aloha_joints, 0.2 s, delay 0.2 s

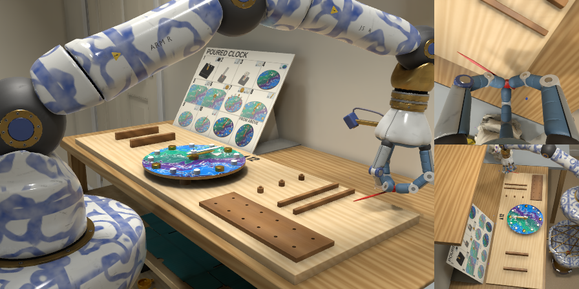R joints 12 58 -17 53 13 77 -20, 619 -199 59, -11 1 -99, 99 -8 -11, 9, tips 0 -12 131, 11 7 132, -11 6 132. Torso joints 491. Base. Camera -56 -595 355, 57 78 -28, 81 -59 -1
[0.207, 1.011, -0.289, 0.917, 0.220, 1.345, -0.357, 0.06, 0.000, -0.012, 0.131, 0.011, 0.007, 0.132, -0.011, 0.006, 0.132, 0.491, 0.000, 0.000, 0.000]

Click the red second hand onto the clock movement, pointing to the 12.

[0.117, 0.777, -0.192, 1.272, 0.134, 1.187, -0.695, 0.00, 0.000, -0.004, 0.126, -0.001, 0.000, 0.123, 0.001, 0.000, 0.123, 0.491, 0.000, 0.000, 0.000]
